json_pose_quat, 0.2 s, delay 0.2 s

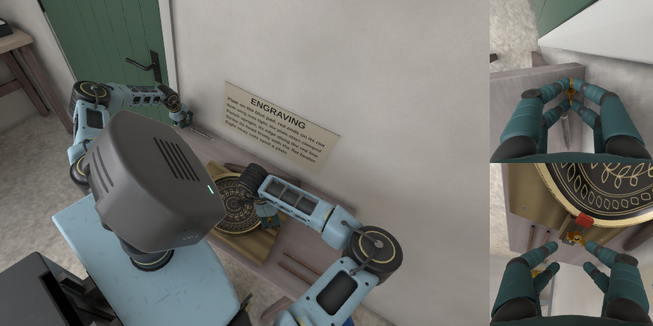R 408 -57 133, 30 -34 -89, 75 66 0, 37, tips 18 -27 131, 19 27 131, -19 26 131, -19 -26 131. L 535 556 21, 41 7 -91, 90 16 41, 0, tips 19 7 130, 19 -8 131, -19 -7 130, -19 5 130. Base. Camera 20 -158 855, 52 34 -79, 68 -72 13
{"right": {"position": [0.408, -0.057, 0.133], "rotation": [0.216, 0.404, 0.884, -0.096], "gripper": 0.037, "thumb": [0.018, -0.027, 0.131], "index": [0.019, 0.027, 0.131], "middle": [-0.019, 0.026, 0.131], "ring": [-0.019, -0.026, 0.131]}, "left": {"position": [0.535, 0.556, 0.021], "rotation": [0.136, 0.627, 0.750, 0.162], "gripper": 0.000, "thumb": [0.019, 0.007, 0.130], "index": [0.019, -0.008, 0.131], "middle": [-0.019, -0.007, 0.130], "ring": [-0.019, 0.005, 0.130]}, "base": [0.000, 0.000, 0.000]}

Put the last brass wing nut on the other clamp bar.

{"right": {"rotation": [0.216, 0.403, 0.884, -0.097], "ring": [-0.019, -0.027, 0.131]}, "left": {"position": [0.515, 0.542, 0.054], "rotation": [0.129, 0.642, 0.739, 0.158], "thumb": [0.019, -0.004, 0.125], "index": [0.019, 0.009, 0.122], "middle": [-0.019, 0.008, 0.122], "ring": [-0.019, -0.009, 0.123]}}
